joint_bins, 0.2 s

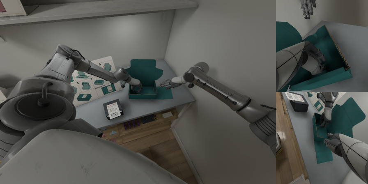R joints 62 27 -64 88 73 -67 -15, 641 16 142, -3 -20 -98, 14 97 -20, 40, tips 30 105 101, 29 155 105, 5 166 110, -20 156 106. L joints 56 63 -103 80 -17 15 88, 605 312 18, 0 -1 -100, -59 81 -1, 10, tips 17 -39 133, 25 -65 135, 6 -65 135, -11 -44 67. Torso joints 825. Base. Head 28 52. Camera 121 36 717, 54 29 -79, 47 -88 0

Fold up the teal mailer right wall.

141 119 119 107 132 110 124 96 128 128 128 128 128 128 128 128 128 128 128 128 128 128 128 128 128 128 128 33 128 129 128 128 128 128 128 128 128 128 128 128 128 128 128 128 128 128
